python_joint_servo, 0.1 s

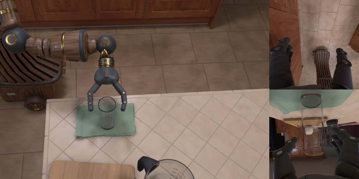R joints 11 54 84 -12 -90 -8, 471 -793 1013, -3 -91 -42, 100 -4 0, 99, tips 0 -59 145, 23 58 147, 0 57 147, -23 58 146. L joints 51 0 60 0 -111 90, 699 238 952, 0 0 -100, 0 -100 0, 126, tips 0 76 145, 23 -74 147, 0 -74 147, -23 -74 147. Torso joints 778. Camera 448 -1381 2036, 11 54 -84, 99 -10 6
right.servo_j([0.193, 0.936, 1.458, -0.212, -1.575, -0.135])
right.gripper.move(0.099)
right.move_thumb(0.000, -0.059, 0.145)
right.move_index(0.023, 0.058, 0.147)
right.move_middle(0.000, 0.057, 0.147)
right.move_ring(-0.023, 0.058, 0.146)
left.servo_j([0.894, 0.003, 1.051, 0.002, -1.945, 1.568])
left.gripper.move(0.126)
left.move_thumb(0.000, 0.076, 0.145)
left.move_index(0.023, -0.074, 0.147)
left.move_middle(0.000, -0.074, 0.147)
left.move_ring(-0.023, -0.074, 0.147)
torso.move(0.778)

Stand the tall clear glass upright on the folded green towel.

right.servo_j([0.185, 0.938, 1.506, -0.209, -1.618, -0.138])
right.gripper.move(0.100)
right.move_thumb(0.000, -0.060, 0.145)
right.move_middle(0.000, 0.058, 0.147)
right.move_ring(-0.023, 0.058, 0.147)
left.servo_j([0.893, 0.003, 1.052, 0.003, -1.946, 1.569])
